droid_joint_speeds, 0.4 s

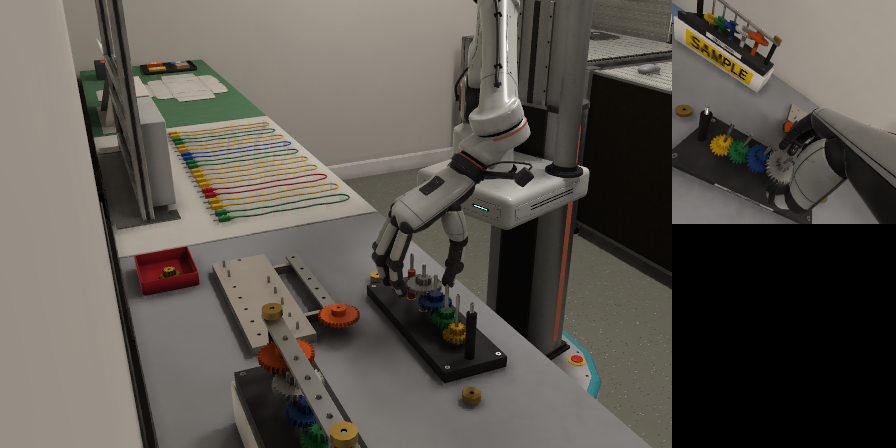R joints -42 26 101 -65 53 85, 603 334 878, 3 1 -100, 92 -38 3, 68, tips 21 22 177, 30 112 178, 6 112 178, -18 108 173, -39 111 155. Torso joints 459. Base. Camera 1369 1073 1452, -56 -72 -40, -78 63 -3

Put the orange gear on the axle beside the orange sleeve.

[0.00, -0.03, -0.02, 0.03, 0.04, -0.07, 0.48, 0.000, 0.000, 0.000, 0.000, 0.000, 0.000, 0.000, 0.000, 0.000, 0.000, 0.004, 0.000, 0.000, 0.004, 0.000, 0.000, 0.000, 0.000, 0.000]
